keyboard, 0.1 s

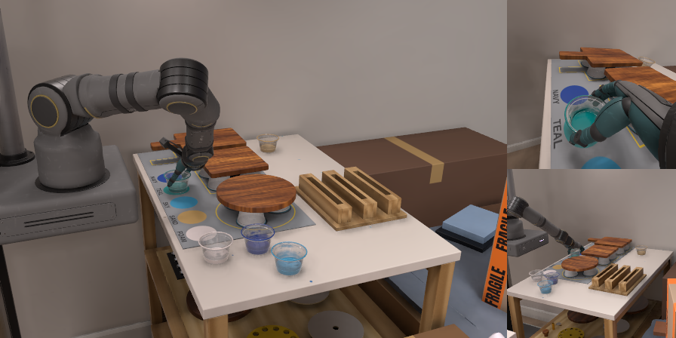R -207 577 1326, -56 81 20, 33 0 94, 61, tips 12 1 105, 20 75 105, 5 75 105. Base. Camera 616, 0 38 92, 100 0 0

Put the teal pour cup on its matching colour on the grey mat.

> r1 z4 middle 0 2 0
